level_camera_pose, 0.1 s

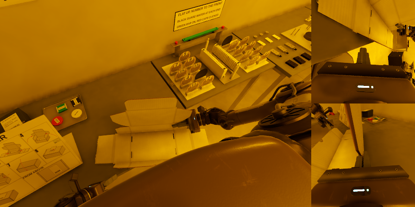R 96 716 342, -95 30 -7, -7 1 100, 2. L -185 747 99, 55 60 58, 71 -71 5, 0. Base. Camera 787, 0 83 55, 100 0 0
R524679335405530493493501600002 L454687275555560558571429505000 B500500500

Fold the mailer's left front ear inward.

R524679335405531493493500600000 B501497501
